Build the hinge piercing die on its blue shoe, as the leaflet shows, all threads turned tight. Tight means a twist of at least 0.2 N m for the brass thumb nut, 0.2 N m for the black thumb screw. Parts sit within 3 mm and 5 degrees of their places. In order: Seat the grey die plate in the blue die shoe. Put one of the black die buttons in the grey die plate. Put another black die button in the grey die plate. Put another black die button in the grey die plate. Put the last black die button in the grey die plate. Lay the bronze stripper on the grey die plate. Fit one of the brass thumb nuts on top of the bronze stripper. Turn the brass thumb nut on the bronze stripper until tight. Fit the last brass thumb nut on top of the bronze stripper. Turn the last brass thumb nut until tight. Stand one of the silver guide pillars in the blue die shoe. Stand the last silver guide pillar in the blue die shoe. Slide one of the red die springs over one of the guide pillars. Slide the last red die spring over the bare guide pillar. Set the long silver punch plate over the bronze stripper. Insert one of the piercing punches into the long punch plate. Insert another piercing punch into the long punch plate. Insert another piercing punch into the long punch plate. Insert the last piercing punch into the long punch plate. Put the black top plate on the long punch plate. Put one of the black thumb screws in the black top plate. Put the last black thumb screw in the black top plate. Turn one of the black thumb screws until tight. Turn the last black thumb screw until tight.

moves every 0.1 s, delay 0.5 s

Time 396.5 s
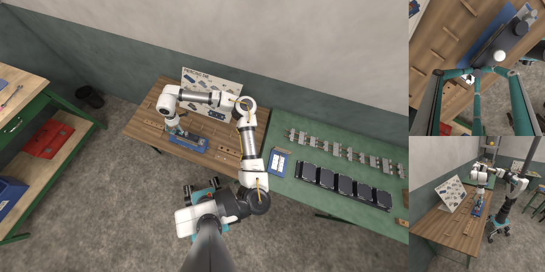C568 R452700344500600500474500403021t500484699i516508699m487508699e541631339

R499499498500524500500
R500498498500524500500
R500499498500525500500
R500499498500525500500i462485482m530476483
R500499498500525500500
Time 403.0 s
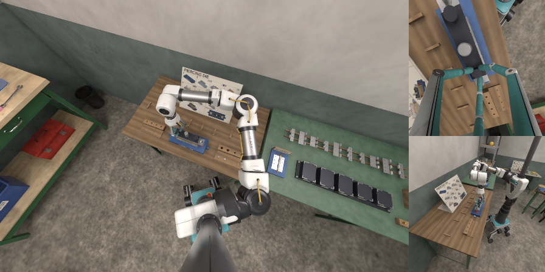C568 R452700344500600500403500476020t500484699i517501699m492514699e541626338

R499498499t500501500i501497500m500501500
Rt500499500i502498500
Ri502499500m498501500
Rt500499499i501500499m498500500
Rt500499500i502501500m497501500
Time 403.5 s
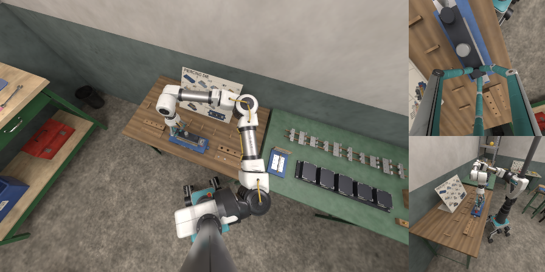C568 R452700344500600499403500477021t500483699i516504699m492514699e541626338

Rt500495500i503505500m492500500
Rt500494500i502507500m492498500
Rt500496500i501506500m493497500
Rt500500501i500504500
Rm498498500
Rt500501500
Ri500501500
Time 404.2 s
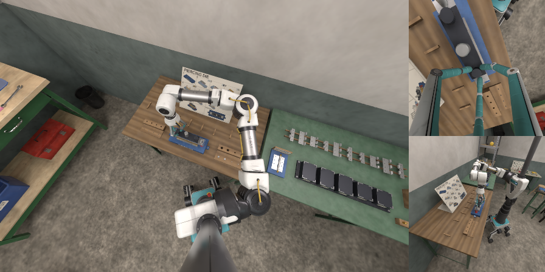C568 R452700344500600499402500478033t500476699i521507699m483515699e541626338

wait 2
R500489498
R502478498
R507468496501498500500
R512466494501495500500
R517472492500488500500
R519481490500482500500
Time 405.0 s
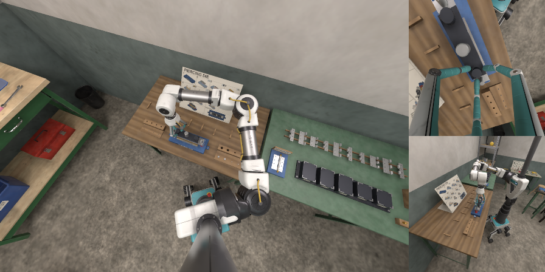C568 R452700344500600499402500478035t500476699i521512699m480512699e541626338

R521489490500478500500
R523493489500476500500
R526496488500476499500
R528499487500476499500
R528500487500476499500
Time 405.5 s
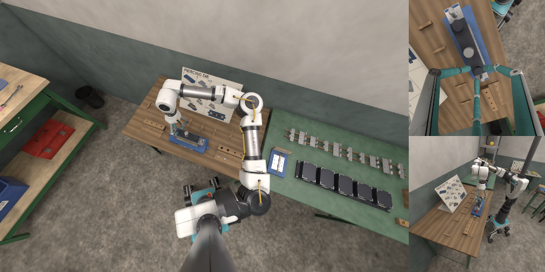C568 R457688342500600500405500467035t500476699i521512699m480512699e546621337

R529500487500476500500
R529500487500476500500
R528500487500476500500
R526503488500476499500
R522507490500478499500
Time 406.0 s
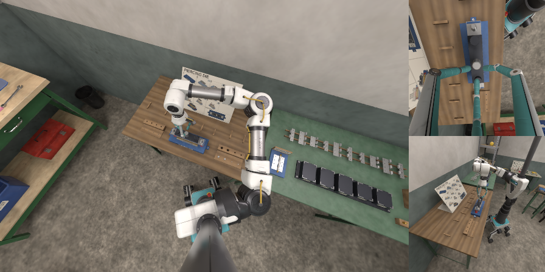C568 R468687337500600500422500437035t500476699i521512699m480512699e557622336

R516515492499485499500
R510519495
R505515496
hold
R500502498
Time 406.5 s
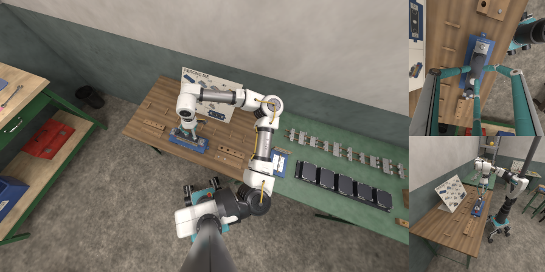C568 R479688333499600500446500416035t500476699i521512699m480512699e568625335

hold
hold
hold
R499504499
R499509499501500500500e502503500
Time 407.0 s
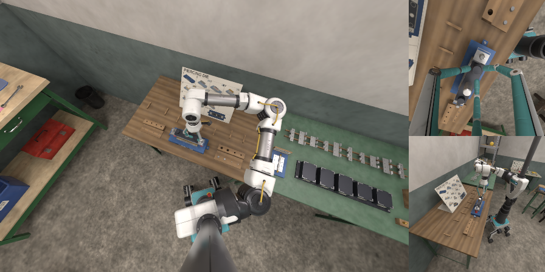C568 R482693331500600499454499411035t500476699i521512699m480512699e570628334

R499513499e503504500
R499512499
R499508499
hold
hold
hold
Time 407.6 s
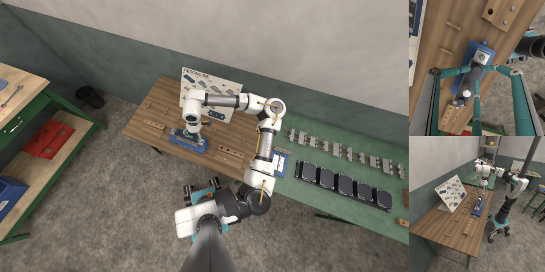C568 R482696331500600500454500411035t500476699i521512699m480512699e570629335

hold
R499499498500478500500t500502500i498499500m502499500
R499499498500456500500t500506498i492496498m507496498
R499499498500439500500t500501500i498499500m501499500
R499499499500434500500t500505499i493496498m506496498
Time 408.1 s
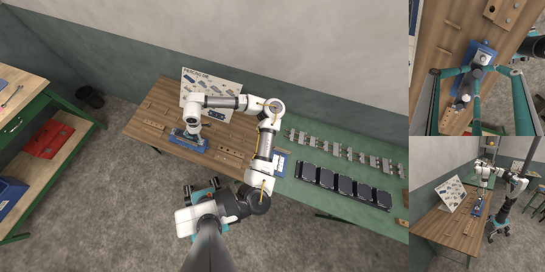C568 R482699332500600500454500411035t500476699i521512699m480512699e570630335

R499498499500433500500t500498501i503501501m497502501e502507501
R500499499500433500500
R499498499501432500500t500497501i504501501m497503502
R499499499501432500500
R499499499500432500500i500501500
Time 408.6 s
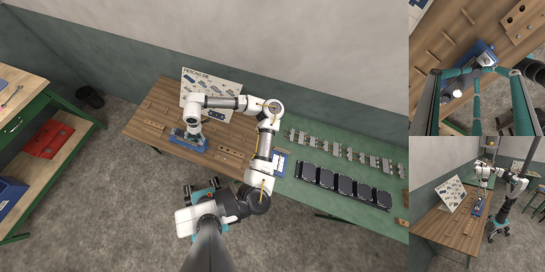C568 R482699332500600500510500400027t500479699i517510699m483509698e570633336

R499499499500432500500i499500500e503506500
R500499499500432500500
R500499498500432500500
R500499498500432500500
R499500499500433500500
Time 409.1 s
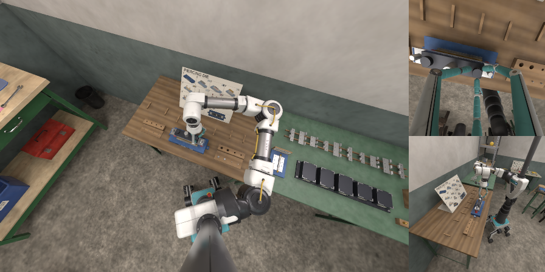C568 R482698332500600500592500461032t500478699i520511699m480512700e570635336

R499499499500433500500
R499499499500436500500
R499499498500454500500
R499499499500475500500
hold
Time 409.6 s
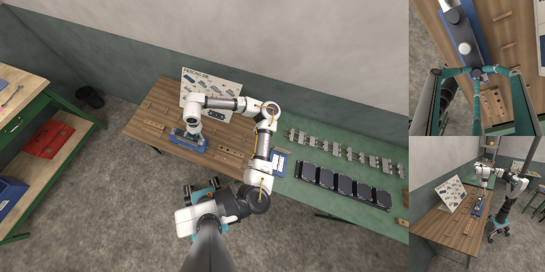C568 R482699332500600500588500547032t500478699i519511699m480512700e570638337

Rt500503500i498499500m503498499
Rt500505500i496497500m505497499
Rt500505500
Rt500505500i496498500m504498500
Rt500499500i496498500m499500500
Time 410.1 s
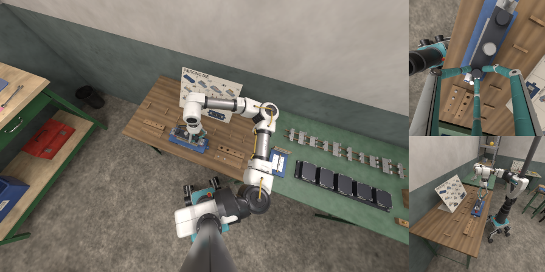C568 R482699332500600500547500588032t500478699i519511699m480512700e569641337

Rt500502499i498499499m501499499
Rt500507497i493496497m508495497
Rt500511497i490494496m512493496
R500499498500503500500
R500499499500520500500e504497499
R500499499500540500500i490494496
R499499499500556500500
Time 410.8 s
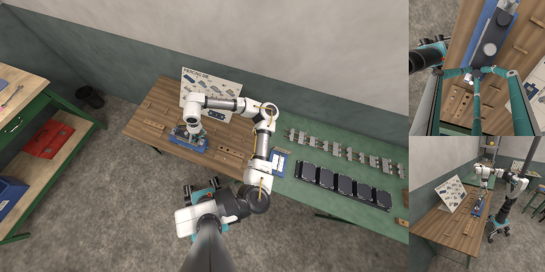C568 R482699332500600500547500588022t500482699i514508699m484509699e569641337

R499499499500563500500
R499499499500565500500e503493498
R499499499500565500500i489495496m509492496
R499499499500565499500
R499499498500565499500
R499499498500565499500
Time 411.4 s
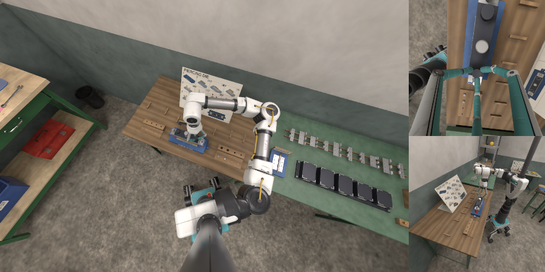C568 R482698331500600500586501552022t500483699i515508699m485510699e570639336

R499499498501565500500
R499499499501564500500e504492498
R499499499500564500500
R499499499500565500500t500509497i487493495m511490496
R499499499500565500500t500508498i488494497m509491497
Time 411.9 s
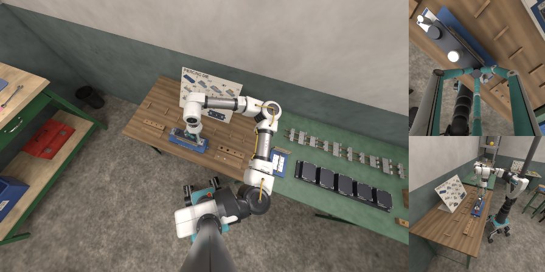C568 R482699332500600500592500461022t500483699i514509699m485510699e570636336

R499499499500565500500t500509497i487493495m511490496
R498499499500561500500t500507498i489494497m509492497e504494498
R498499499500542500500t500503499i496498499m503497499
R498499499500521500500t500499500i500501500m499500500
Rt500499500i501501500m498501500
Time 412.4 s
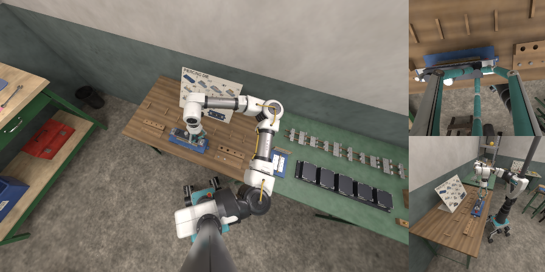C568 R482698331500600500524500403021t500484699i514509699m485510699e570632335

R499499499500500500500t500498500
Rt500498500i501501500m497501500
Ri501501499m499500500
hold
Rt500499500
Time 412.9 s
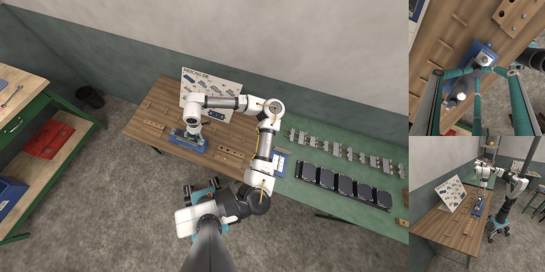C568 R482699332500600500470500405024t500482699i517509700m485511699e570631335

R499499499500489500500i501501500m499500500
R499499499500468500500t500498500
R499499499500449500500
R500499499500438500500m499500500
R500499498500435500500e501508501
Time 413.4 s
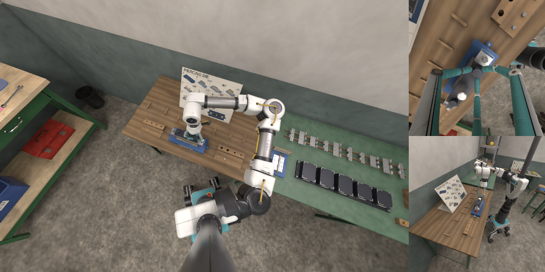C568 R482699332500600500471500404029t500479699i518510699m483511699e570631335

R499499498501434500500
R499499499501434500500
R499499499501434500500
R500499499500434500500e502506500
R500499499500433500500
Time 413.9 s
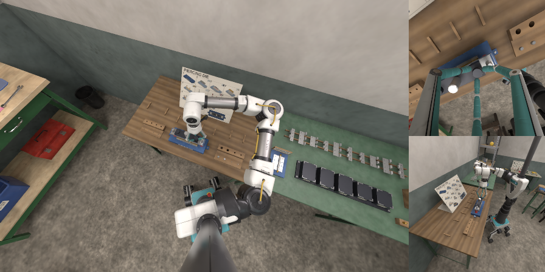C568 R482698331500600500544500410031t500478699i519511699m481511699e570634336

R499499498500433500500
R499499498500433500500
R499499499500434500500
R500499499500434500500
R499499499500434500500e503504500
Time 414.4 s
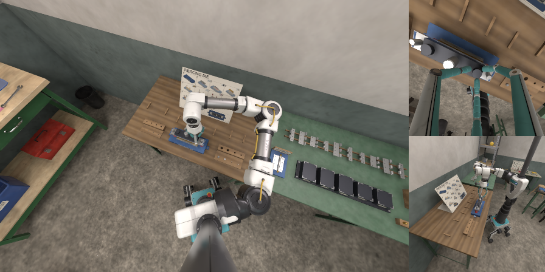C568 R482699332500600500597500474031t500478699i519511699m481511699e570636336

R499499499500433500500
R499499499500433500500
R499499499500433500500
R500499499500434500500
R499499498500434500500
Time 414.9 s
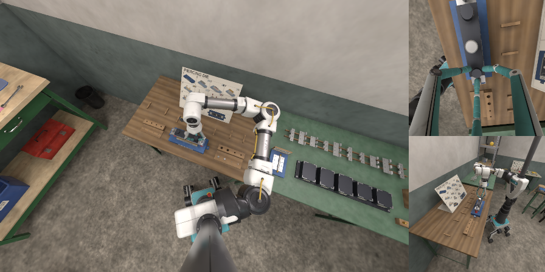C568 R482699332500600500576500565031t500478699i519511699m481511699e570639337

R499499498500434500500
R499499498500434500500e502504500
R499499499500433500500
R499498499501433500500
R499499499500445500500
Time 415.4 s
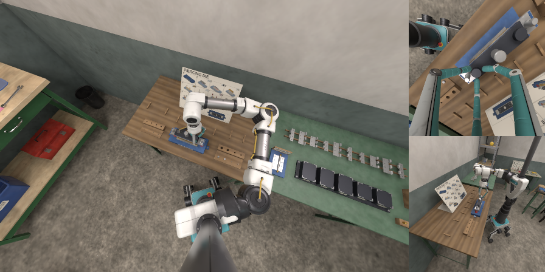C568 R482699332500600500491500600031t500478699i519511699m481511699e569641337

R499499499500466500500
R500499499500485500500
hold
Rt500504500i497498500m504498500
hold
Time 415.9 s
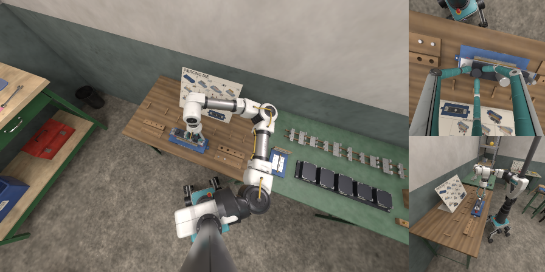C568 R482698332500600500414500551031t500478699i519511699m481511699e569643337

Rt500504500i497498500m504498500
Rt500499500i501500500m504497500
hold
Rt500503499i497498499m503498499
R499499498t500508498i491495498m508495497
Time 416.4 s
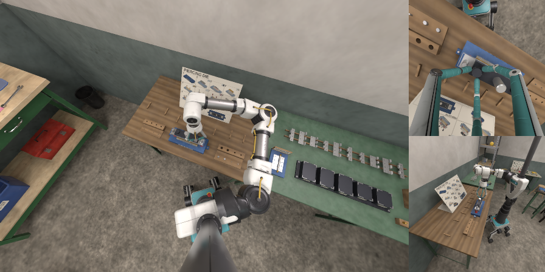C568 R482698332500600500408500540026t500481699i517510699m484510699e569644337

Rt500507498i492496498m506496497
R499499498500511500500t500507499i492496498m508495497
R499499498500532500500t500508498i491495497m510494496
R499499498500551500500i490494497
R499499498500562500500m510493496e503496499
R499499499500566500500t500509497i489494496m511493496
R499499499500567500500t500510497i488493496m513492495
R499499499500567500500t500511496i487492495m515491494e504493498
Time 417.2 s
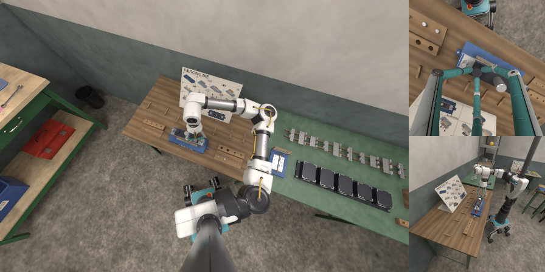C568 R482699332500600500418500557022t500482699i516509699m486509699e569643337

R498499499500567500500
R498499499500567500500t500512496i486491495
R498499499500567500500
R498499499500567500500
R498499499500567500500
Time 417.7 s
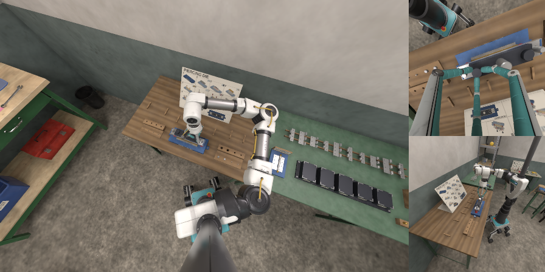C568 R482699331500600500498500600022t500482699i515509699m486508699e569641337

R498499499500567500500e503493498
R498499499500567500500
R499499500501567500500
R499499500500567500500
R499499500500567500500
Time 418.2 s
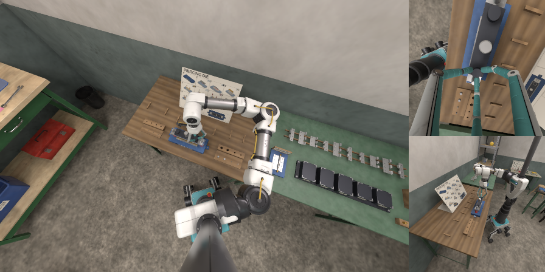C568 R482699331500600500581500559022t500483699i515509699m486509699e569639337

R499499500500568500500
R499499500500568500500e503493498
R499499500500567500500
R499499500500567500500
R499499500500567499500
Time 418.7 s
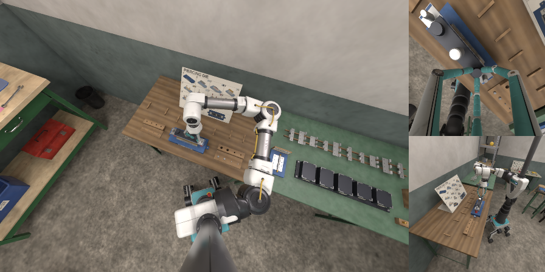C568 R482699332500600500594500467022t500483699i515509699m486509699e570637337

R499499500500567499500
R499499499500567499500e503492498
R500499499501555500500t500505498i493495497m508495497
R500499499t500499500i499500500m499500500
R500499499500512500500i500501500
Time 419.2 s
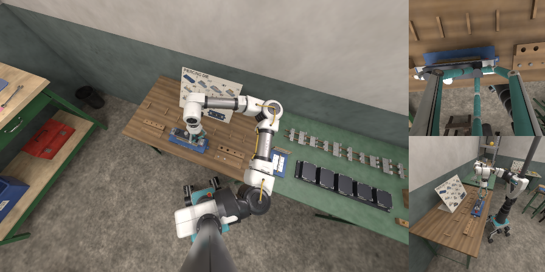C568 R482699332500600500535500406022t500483699i515510699m486509699e570634336

Rt500499500i501501500m498501500
Rt500498500i502501500
Rm499500500
Rt500499500i501500500
Rt500501500
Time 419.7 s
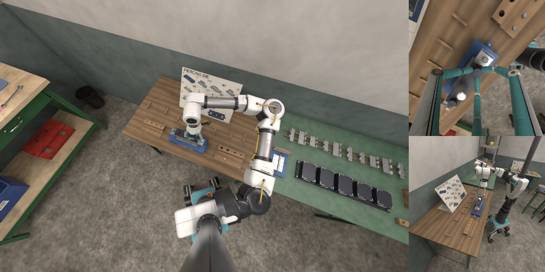C568 R482699332500600500470500405025t500481699i517510699m485510699e570631335

R499499499500497500500t500501500
R499499499500479500500
R499499499500458500500
R499499499501442500500t500499500m498501500
R500499498501436500500e501508501
R499499498500434500500t500498501
R499499498500434500500i501500500m499500500
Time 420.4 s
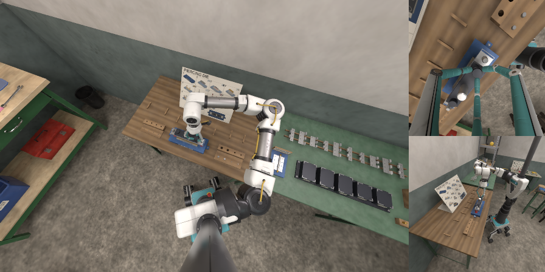C568 R482699332500600500472500404027t500481699i518511699m484510699e571631335

R499499499500434500500e503505500
R500499499500434500500t500499500
R500499499500433500500
R499499499500433500500
R499499499500433500500
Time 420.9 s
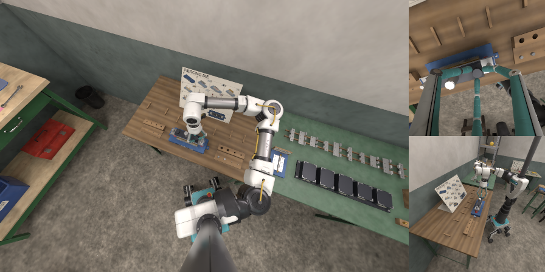C568 R482699331500600500552500415030t500479699i518511699m482511699e570634336

R499499498500434500500
R499499498500434500500
R499499499500434500500e503505500
R499499499500433501500
R499499499500433500500
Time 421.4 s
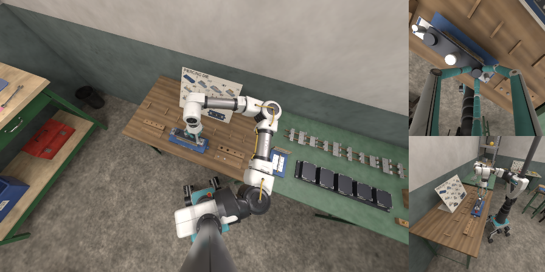C568 R482699332500600500600500494031t500478699i519511699m481511699e570637336

R500499498500433500500
R499499499500434500500
R499499499500434500500
R499499499500434500500e502504500
R499499499500434500500
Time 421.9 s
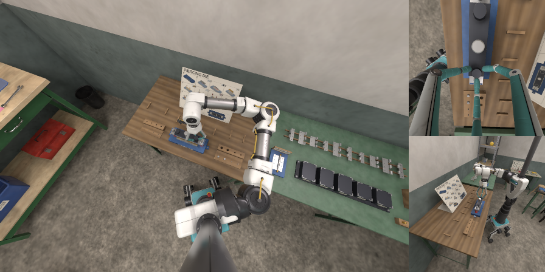C568 R482699332500600500562500578031t500478699i519511699m481511699e569640337

R499499499500434500500
R499499498500433500500
R499499499500437500500
R500499499500455500500
R500499499500475500500
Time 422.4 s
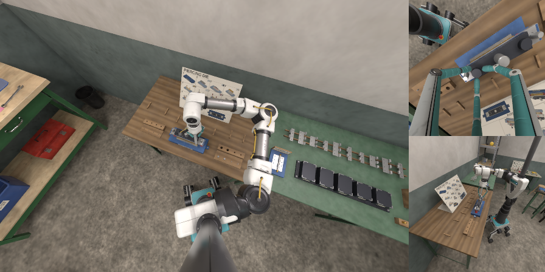C568 R482699332500600500472500596031t500478699i519511699m481511699e569642337

hold
Rt500503500i498499500m502499500
R499499498t500505500i496498500m504497500
Rt500505500
Rt500501500i496498500m504498500
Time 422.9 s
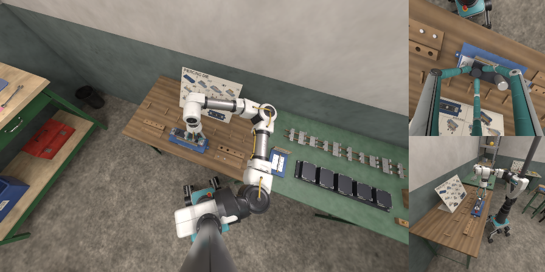C568 R482699332500600500409500541031t500478699i519511699m481511699e569644337

Rt500501500i499499500m501500500
Rt500506498i493496498m507496498
Rt500511496i488493495m512493495
Rt500514496i484491494m516491494
R499499499501504500500
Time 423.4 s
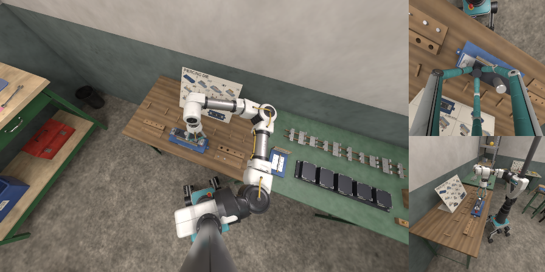C568 R482699332500600500408500539024t500481700i516509700m484509700e569644337

R499498499500522500500t500512496i486491494
R499498499500542500500e503496499
R499499499500558500500
R499499499500564500500
R499498498500567500500
R498498499500567500500m513490494e503494499
R498498499500567500500
R498499499500567500500
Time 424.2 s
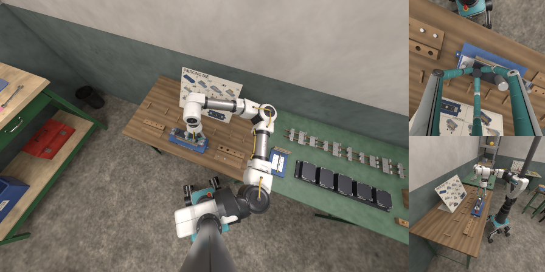C568 R482699332500600500429500570021t500483699i516508699m486509699e569643337

R499498499500567500500i485493495
R499498499500567500500
R499498499501567500500
R499498499501567500500e503493498
R499498499500567500500
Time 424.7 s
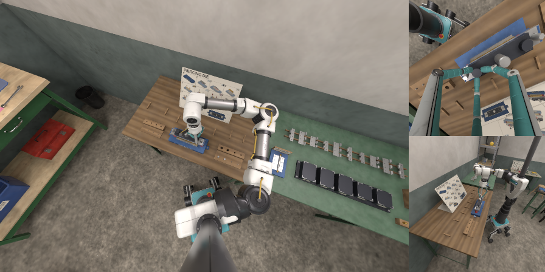C568 R482699331500600500507500600021t500482699i515508699m486508699e569641337

R499499499500567500500
R499499500500567500500
R499498499500567500500e503493498
R499498499500567500500
R499498499500568500500
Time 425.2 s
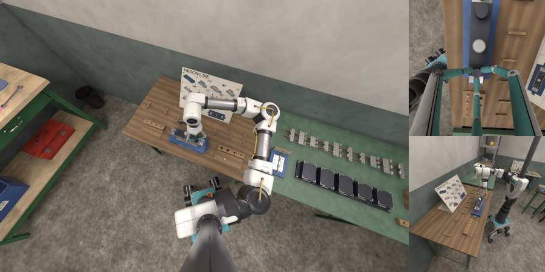C568 R482699331500600500591500542021t500483699i515509699m485508699e570638336

R499499499500568500500
R499498499500567499500e503491498
R499498499500567499500t500511497m515489494
R499498499500567500500
R499499499500567500500
